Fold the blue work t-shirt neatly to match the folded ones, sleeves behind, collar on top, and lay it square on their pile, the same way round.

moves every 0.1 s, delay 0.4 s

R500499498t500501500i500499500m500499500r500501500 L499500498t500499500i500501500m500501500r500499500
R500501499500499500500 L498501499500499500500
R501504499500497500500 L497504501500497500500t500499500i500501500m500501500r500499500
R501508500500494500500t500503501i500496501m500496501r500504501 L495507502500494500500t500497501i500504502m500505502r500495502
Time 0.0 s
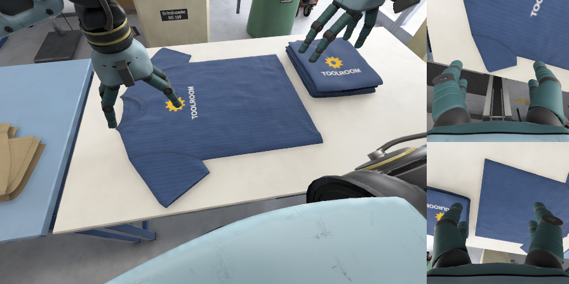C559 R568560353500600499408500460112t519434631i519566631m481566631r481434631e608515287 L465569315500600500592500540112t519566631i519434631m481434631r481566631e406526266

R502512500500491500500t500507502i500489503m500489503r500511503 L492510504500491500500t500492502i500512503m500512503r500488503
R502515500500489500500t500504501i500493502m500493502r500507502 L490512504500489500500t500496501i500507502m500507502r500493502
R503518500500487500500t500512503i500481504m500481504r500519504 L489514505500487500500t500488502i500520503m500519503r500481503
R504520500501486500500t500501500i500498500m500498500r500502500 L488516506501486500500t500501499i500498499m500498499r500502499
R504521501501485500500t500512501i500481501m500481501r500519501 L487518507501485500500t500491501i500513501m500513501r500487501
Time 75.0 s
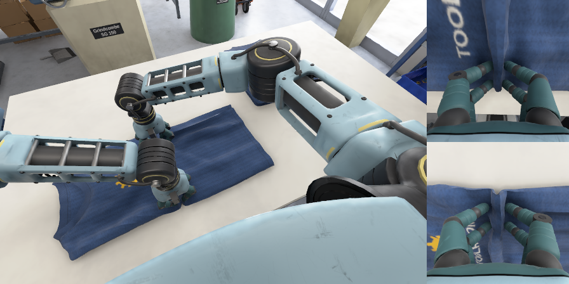C559 R455629328500600500590500543012t519484627i519512626m481513626r481488626e529556325 L475629286500600501590500543017t519518630i519485629m481485629r481516629e405549269

Rt500500501i500500501m500498501r500502501 Lt500497500i500505500m500505500r500495500
Rt500495502i500506502m500504502r500496502 Lt500484496i500524493m500524493r500476493
Rt500490502i500512503m500511503r500489503 Lt500474491i500538484m500538484r500461484
Rt500489502i500514503m500513503r500487503 Lt500474489i500537481m500537481r500462481
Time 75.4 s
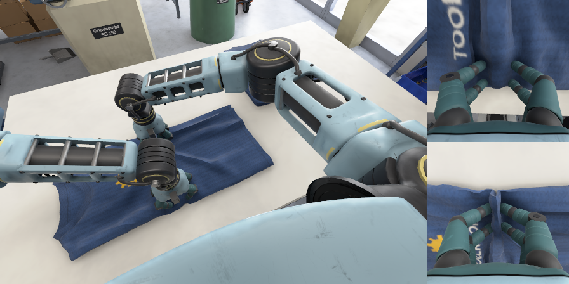C559 R455629328500600500590500543007t519487628i519509627m481511627r481489627e529556325 L475629286500600501590500543041t519529631i519472631m481472630r481528630e405549269

Rt500490502i500513502m500512502r500487502 Lt500486495i500519491m500520491r500480491
Rt499492501i500511501m500511501r500489501 Lt500494500i500509498m500512497r500488497
Ri500509501m500509501r500491501 Lt500498501i500503501m500506500r500494499
Ri500507501r500493501 Lt500499501i500501501m500503500r500496500
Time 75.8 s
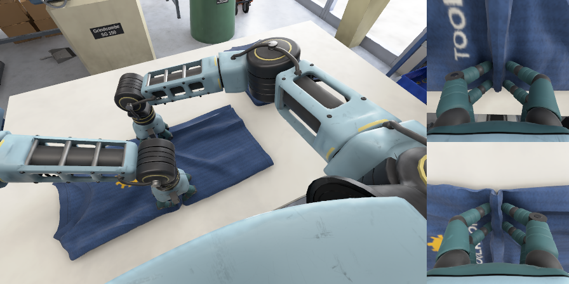C559 R454629328500600500590500543015t519483630i519514629m481515629r481485629e529556325 L475629286500600500590500543008t519514627i519490626m481489626r481511626e405549269

Rt500499500i500502500m500502500r500498500 Lt500500501i500500501m500502500r500498500
Rt500509498i500486497m500486497r500514497 Lt500501501i500499501m500501500r500499500
Rt500520494i500470489m500470489r500530489 Lt500504501i500494502m500496501r500504501
Rt500528488i500459479m500459479r500541479 Lt500508502i500488503m500490502r500510502
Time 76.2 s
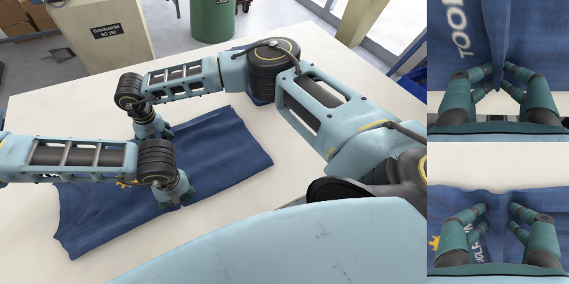C559 R454629328500600500590500543037t518474631i519526631m481526631r481474631e529556325 L475629286500600501590500543005t519512628i519492627m481490628r481511628e405549269

Rt500521491i500470484m500470484r500530484 Lt500509502i500487503m500488503r500511503
Rt500511497i500484493m500481492r500518492 Lt500509502i500487503m500488503r500511503
Rt500505500i500492498m500490497r500510497 Lt500508501i500489502m500490502r500510502
Rt500502501i500496500m500494499r500506499 Lt500507501m500491501r500509501
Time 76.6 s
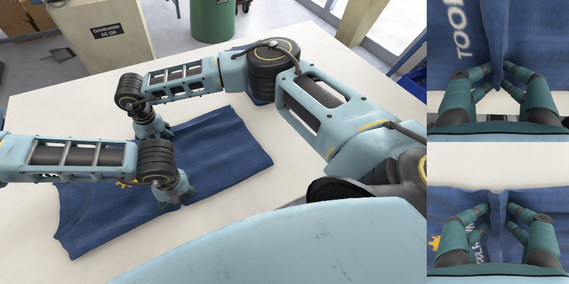C559 R455629328500600500590500543018t518482629i519516628m481516628r481485628e529556325 L475629286500600500590500543008t519514629i519490628m481489629r481512629e405549269

Rt500501501i500498501m500497500r500504500 Li500493501m500493501
Rt500501501i500499500m500497500r500503500 Lt500497499i500505499m500505499r500495499
Rt500497501i500503501m500502501r500498501 Lt500486496i500520494m500521494r500479494
Rt500494502i500508502m500507502r500493502 Lt500476491i500534484m500534484r500465484
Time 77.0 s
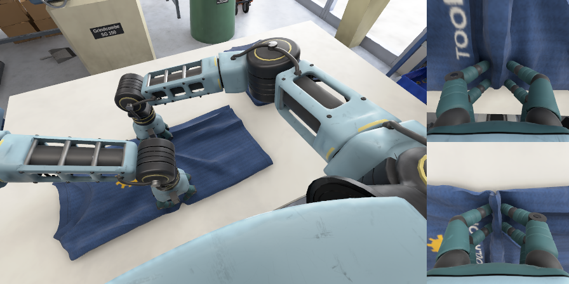C559 R455629328500600500590500543007t518487628i519510627m481511628r481489628e529556325 L475628286500600501590500543028t519522631i519478631m481479631r481521631e405549269

Rt500493502i500509502m500509502r500491502 Lt500475489i500536479m500536479r500464479
Rt500493502i500509502m500509502r500491502 Lt500486495i500520490m500523488r500477488
Rt500493501i500508502m500507502r500492502 Lt500493498i500512495m500514494r500485494
Ri500507502m500506502r500493502 Lt500497500i500506499m500508498r500491498
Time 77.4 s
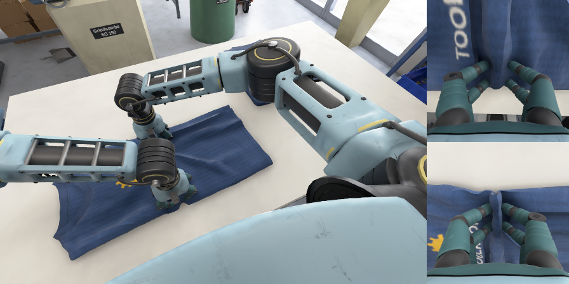C559 R454629328500600500590500543009t518486629i519512629m481512629r481488629e529556325 L475629286500600501590500543023t519520630i519481630m481482629r481518629e405549269

Rt501495501 Lt500499501i500503500m500505499r500494499
Rt500503499i500496499m500496499r500505499 Li500502500m500505499r500495499
Rt500513496i500482494m500483494r500518494 Lt500502501i500498501m500500501r500501500
Rt500520492i500471487m500471487r500529487 Lt500506502i500492503m500494502r500506502
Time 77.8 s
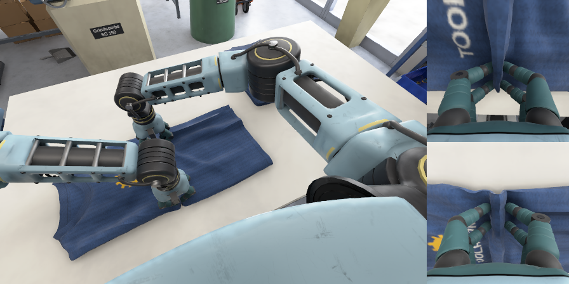C559 R454629328500600500590500543023t518480631i519520630m481520631r481481631e529556325 L475629286500600500590500543004t519511628i519492627m481490627r481510628e405549269

Rt500519492i500472485m500472485r500528485 Lt500507502i500491503m500492502r500508502
Rt500511497i500484493m500483492r500517492 Lt500506502i500491503m500492502r500508502
Rt500506499i500491497m500490496r500511496 L500503499t500506501i500491502m500492502r500508502
Rt500507499i500489496m500488496r500512496 Lt500499500i500501500m500501500r500499500
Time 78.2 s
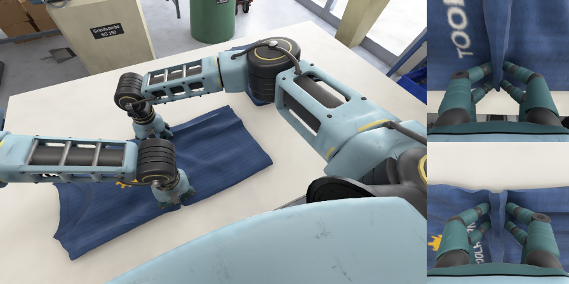C559 R454629328500600500590500543018t519482630i519516630m481517630r481484630e529556325 L475629286500600500590500543006t519512629i519490628m481489629r481511629e405549269

Rt500506498i500490496m500489496r500511496 Lt500493498i500510497m500510497r500490497
R501502500t500504499i500492497m500492497r500508497 Lt500487495i500520492m500520492r500480492
Rt500502500i500495499m500495499r500505499 Lt500483493i500525487m500525488r500475488
Rt500501501i500498500m500497500r500503500 Lt500490496i500516492m500517492r500483492
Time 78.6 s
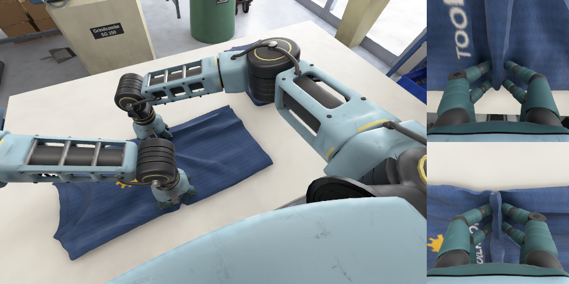C559 R455629328500600500590500543007t519488629i519511628m481511628r481489628e529556325 L475629286500600501590500543018t519517630i519484630m481483630r481517630e405549269

Rt500502500i500496499m500496499r500504499 Lt500490496
Rt500507498i500490496m500489496r500511496 Li500516492r500482492
Rt500510496i500484493m500484493r500516493 Lt500487494i500520489m500521489r500478489
Rt500517492i500475486m500475486r500526486 Lt500479489i500530480m500531480r500468479
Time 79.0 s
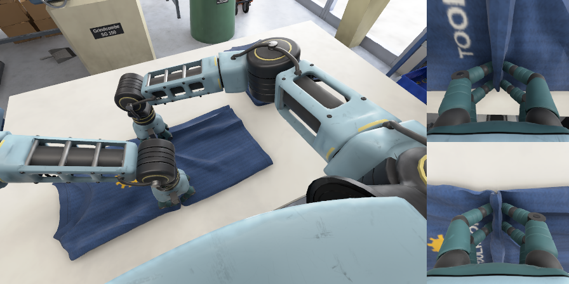C559 R455629328500600500590500543008t519488629i519511629m481512629r481489629e529556325 L475629286500600501590500543004t518511628i519492628m481490628r481510628e405549269

Rt500521489i500469481m500469481r500531480 Lt500478488i500532478m500532478r500467477
Rt500523486i500466476m500465476r500535475 Lm500533478r500467477
Rt500524486i500465475m500465475r500535475 Li500532477m500533477
hold
hold
Rm500465475
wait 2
R501500499 L500500499
R501497499 L500497499
R501494499 L500494499
R500490499 L501490499
R500486499 L501486499r500466476
R500484499 L501484499
R501483499 L500483499
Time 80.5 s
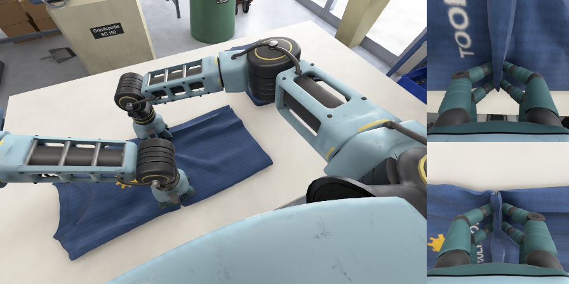C559 R455629328500600500590500543005t519490629i519510629m481510629r481490629e529555325 L475628285500600500590500543003t518510628i519492628m481491628r481510628e405549269

R501482499 L500482499t500478488
R501481500 L501482499500501500500
R501481499 L501482499
R500481499 L501481500
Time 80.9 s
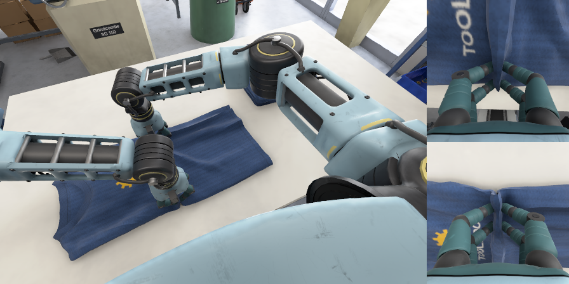C559 R455625328500600500590500543005t519490629i519510629m481510629r481490629e530554325 L475624285500600500590500543003t518510628i519492628m481491628r481510629e404547268

R500480499 L500481499500500500500
R500479499 L501480499
R501479499 L501479499
R501478499 L501478499
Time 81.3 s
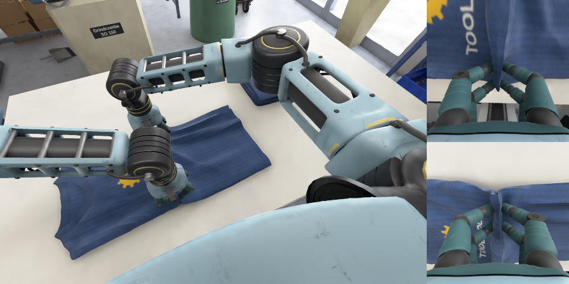C559 R455618328500600500590500543005t519490629i519510629m481510629r481490629e530550325 L475618285500600501591500542003t518510628i519492628m481491628r481510629e403544268

R501477499 L501477499
R500475499 L500476499
R500475499 L500475500
R500474500 L500475500
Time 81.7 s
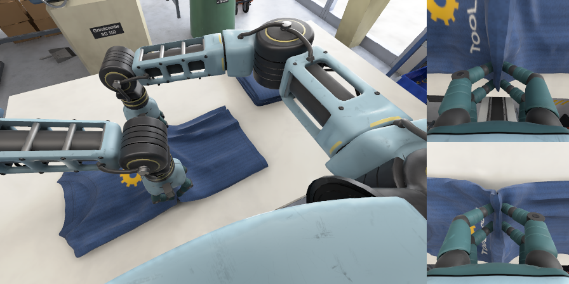C559 R455613328500600500590500543005t519490629i519510629m481510629r481490629e531548326 L475612285500600501590500543003t518510628i519492628m481491628r481510629e403541267

R500474500 L501475500
R501474500 L501474500
R501473499 L501474499
R501473499 L500473499
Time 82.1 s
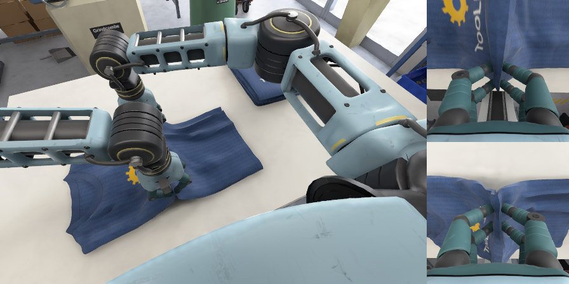C559 R455605328500600500590500543005t519490629i519510629m481510629r481490629e531545326 L475605285500600501590500543003t518510628i519492628m481491628r481510629e402538266

R500472499 L500473499
R500473499 L500473499
R500473499 L500473499
R501474500 L501474499
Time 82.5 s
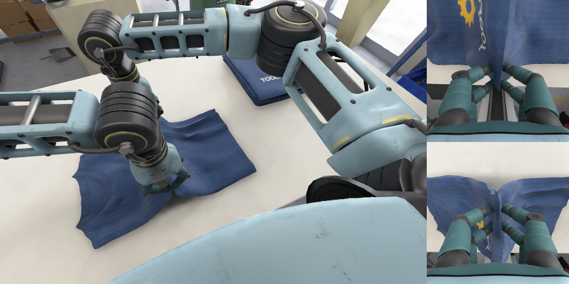C559 R455597328500600500590500543005t519490629i519510629m481510629r481490629e531541326 L475596285500600501590500543003t518510628i519492628m481491628r481510629e402534265

R501474500 L501475500
R501474500 L501475500i500533477e500487496
R500475499 L500476500
R500476499 L500476499
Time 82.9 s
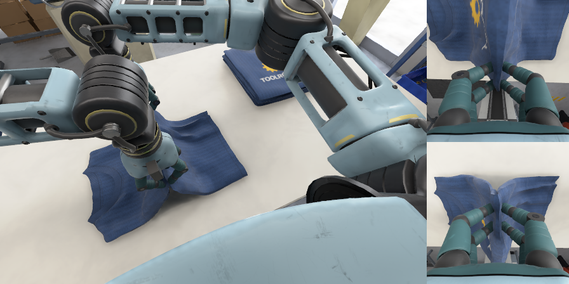C559 R455588328500600500590500543005t519490629i519510629m481510629r481490629e531537325 L475588285500600501590500543003t518510628i519492628m481491628r481510629e402531264

R500477499 L500477499
R500477500 L501477500
R501477500 L501478500
R500477500 L501478500
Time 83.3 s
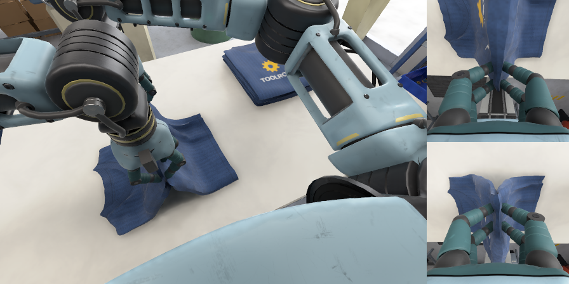C559 R455580328500600500590500543005t519490629i519510629m481510629r481490629e531534324 L475580286500600501591500543003t518511628i519492628m481491628r481510629e402527263

R501477500 L500477500
R500476500 L500476500
R500476501 L500476500
R500476501 L500476500
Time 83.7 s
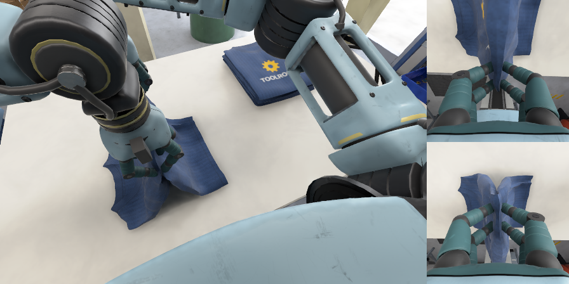C559 R454572329500600500590500543005t519490629i519510629m481510629r481490629e530530323 L475572286500600501590500543003t518511629i519492628m481491628r481510629e403523262

R500476501 L500476500
R500476500 L500477501
R500476500 L500477501
R500477501e496485492 L500477501
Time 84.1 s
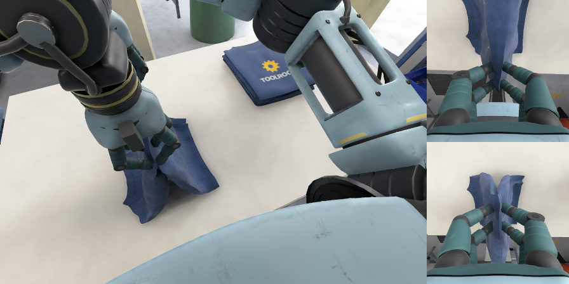C559 R454566329500600500590500543005t519490629i519510629m481510629r481490629e529528322 L474566286500600501590500543003t518511629i519492628m481491628r481510629e403521261

R500478501e496481490 L500478501
R500478501 L500478501
R500478501 L500479501
R500480501 L499480501
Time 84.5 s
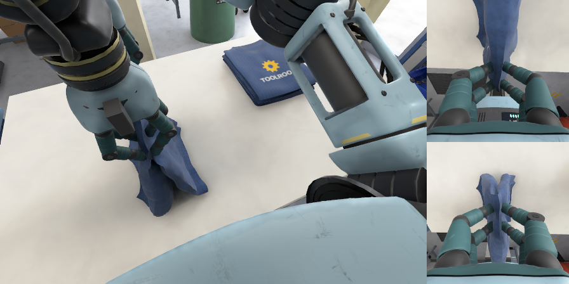C559 R454558330500600500590500543005t519490629i519510629m481510629r481490629e527524320 L474558287500600501591500543003t518511629i519492628m481491628r481510629e404518260

R500481501 L500482501
R500483501 L500483500e503490496
R500484500e495490492 L500485500e503488494
R500486500e496489492 L500486500e503487492
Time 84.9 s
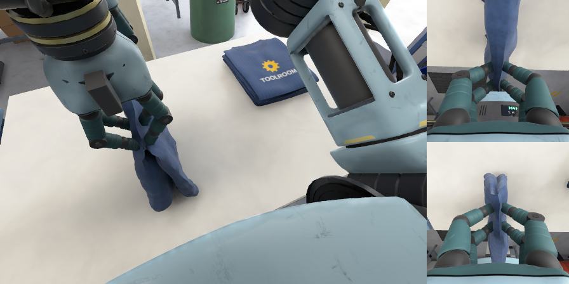C559 R454552330500600500590500543005t519490629i519510629m481510629r481490629e526519317 L474551287500600500590500543003t518511629i519492628m481491628r481510629e405516260

R500488500e497490492 L500488500e502488492
R500489500 L500490500t500477487
R500491500 L500492500
R501494500
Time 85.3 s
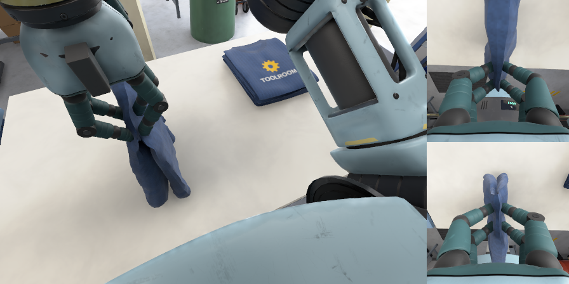C559 R453546331501600500590500543005t519490629i519510629m481510629r481490629e524516315 L474546288500600500590500543003t518511629i519492628m481491628r481510629e406513259

hold
hold
hold
hold
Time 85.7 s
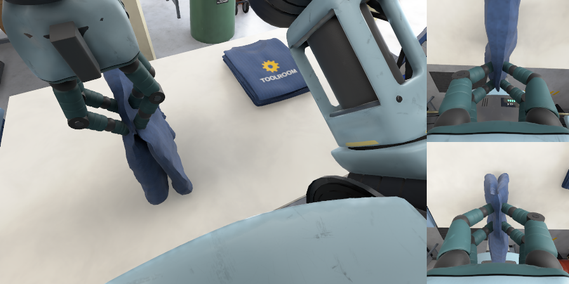C559 R453543331501600500590500543005t519490629i519510629m481510629r481490629e523513313 L473543288500600500590500543003t518511629i519492628m481491628r481510629e407510257

hold
hold
R502499498
hold
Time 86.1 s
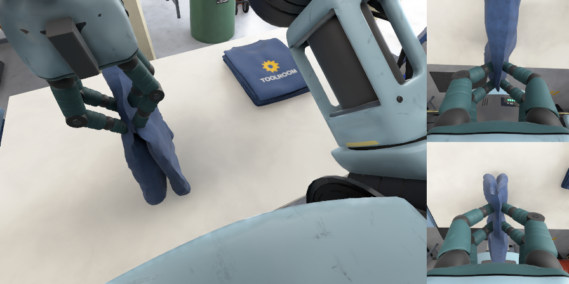C559 R453543331501600500590500543005t519490629i519510629m481510629r481490629e523513313 L473543288500600500590500543003t518511629i519492628m481491628r481510629e407509257

hold
hold
hold
hold
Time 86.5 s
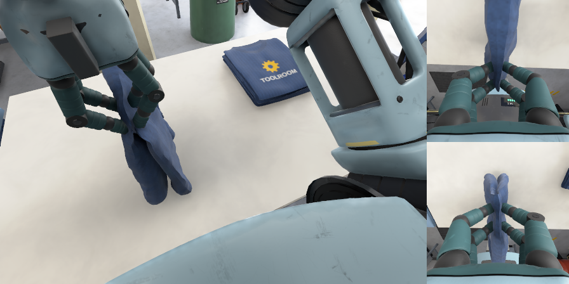C559 R453543331501600500590500543005t519490629i519510629m481510629r481490629e523513313 L473543288500600500590500543003t518511629i519492628m481491628r481510629e407509257

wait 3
R501499500500502501500 L500499499500501500500
R502498502 L499498500500502501500
R503497503500504502500 L498497501500503501500e502498499
R504496504499504502500 L497496502499504502500e503495497
R504495505499505503500 L496495502499505502500e503493496
R505494506499506503500 L496494502499506503500e503492496
R505494507499507503500 L495494502499507503500e503492496
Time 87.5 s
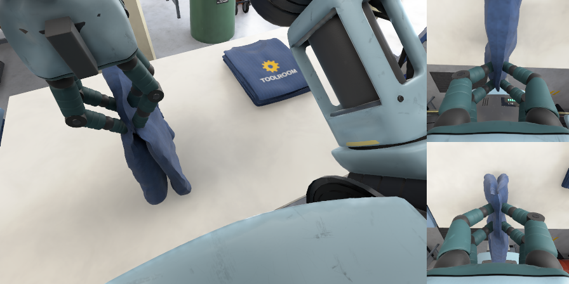C559 R453543331500600500591500542005t519490629i519510629m481510629r481490629e523513313 L473543288500600500591500542003t518511629i519492628m481491628r481510629e407509257

R505494507499507503500 L494494503499507504500e504492496
R505494508499508503500 L493494504499508504500e504492495
R505493508499508504500 L492493504499508504500e504492496
R506493508499509504500 L492493504499509504500e504493496
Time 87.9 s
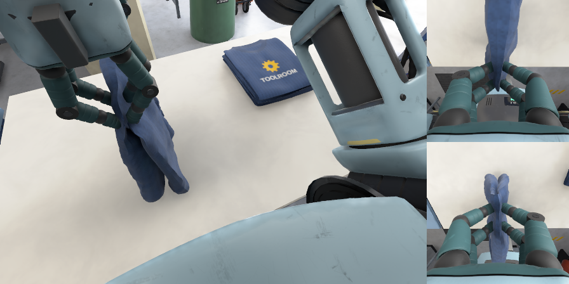C559 R454541333497600499593503537005t518490629i519510629m481510629r481490629e525513313 L472541289498600499593502537003t518511629i519492628m481491628r481510629e408507256

R506493508499509504500 L492493505499509504500e504493496
R506493509499509504500 L492493505500509504500e505493496
R506493509499510505500 L491493506500509504500e505493496
R506493509499510505500 L491493506500510505500e505493497
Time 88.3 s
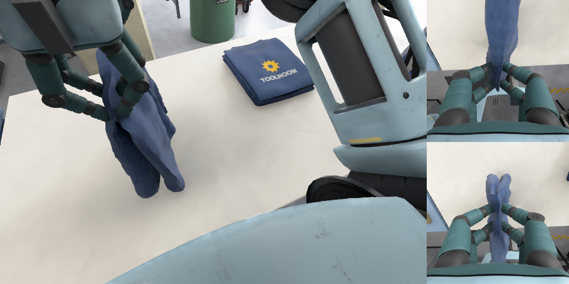C559 R455540336494600498595506529005t518490629i519510629m481510629r481490629e526513314 L469540291494600498595506529003t518511629i519492628m481491628r481510629e409505254

R507493509500510505500 L490494507499510505500e505493497
R507493509500510505500 L490494507499510505500e505493497
R507494509500510505500 L490494508500510505500e505494497
R506494509500510505500 L490494508500510505500e505494497
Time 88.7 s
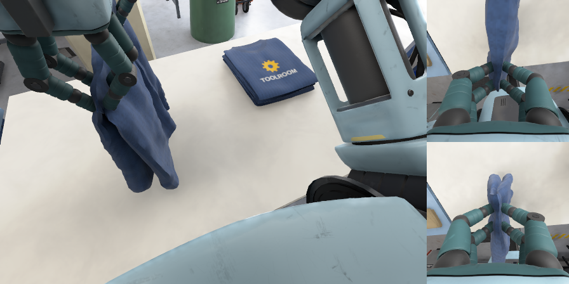C559 R457538339489599498597511520005t518490629i519510629m481510629r481490629e529512315 L466537293490599498597511520003t519510629i519492628m481491628r481510629e411502253

R506495509500510505500 L490495509500510505500e505494497
R506495510500511505500 L489495509500511505500e506493495
R507495511500512505500 L488495510501511505500e506491493
R507495511500512505500 L487495512501512506500e507490492
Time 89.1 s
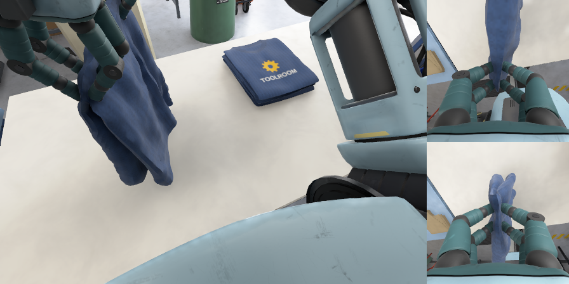C559 R459536343484599499598516509005t518489629i519510629m481510629r481490629e533512316 L463536295484599499598516509003t519510628i519492628m481491628r481509629e412500251

R507494511500512506500 L487495513501513506500e508489492
R507495511500513506500 L486495514501513506500e509490493
R507495512501514506500 L485494515501513506500e508490492
R506495512501514506500 L485494516501514506500e508491493
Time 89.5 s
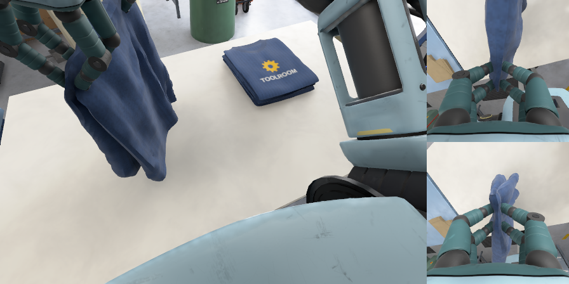C559 R460534346479598501598521498005t518489629i519510629m481510629r481490629e536512317 L459534299479598501598521498002t519510628i519492628m481491628r481509629e414498250

R506495512502514506500 L484494516502514507500e506495496
R506495512502514506500 L484495517502514507500e502499500
R506496512502514507500 L484496518503514507500e500502502
R505496511502514507500 L484496519503514506500i500533476
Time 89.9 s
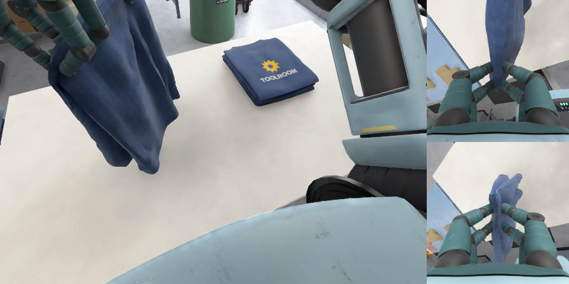C559 R462533350473596504595527484005t518489629i519510629m481510629r481490629e540512318 L454533303473596505595527485002t519510628i519492628m481491628r481509629e416494247

R505497512502514507500 L484497520503514506500
R504497511503513506500 L484497520503513506500
R504497511503513506500 L484497520503513506500
R503497511503513506500 L485497520503513506500
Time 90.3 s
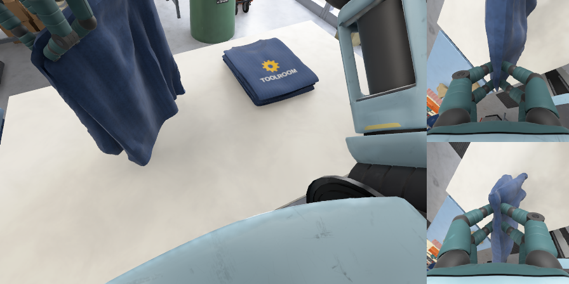C559 R463532355468594511590533471004t518489629i519510629m481510629r481490629e544512319 L449531309468594511590534471002t519510628i519492628m481491629r481509628e417493246

R503498511503512506500 L485498520503512506500m500533476
R502498511503512506500 L486499521504512506500
R501499511504512505500 L485499522504512506500
R501499512504512505500 L485499522504512506500
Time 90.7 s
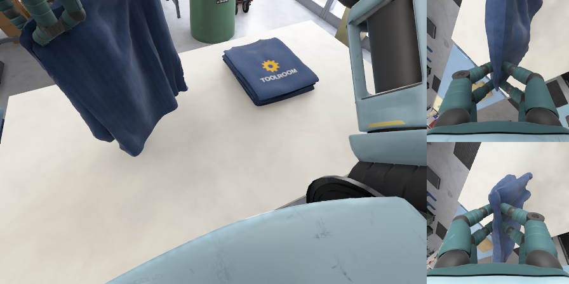C559 R465531359464592518582540459004t518489629i519509628m481510629r481490629e548512320 L444530316464592518582540460002t519510628i519492628m481491629r481509628e416494247

R500499512504512505500 L485499523504512506500
R500499512504512506500 L485500524505512506500
R499499512505512506500 L485500525505512506500
R499500513505512506500 L484500526505512505500
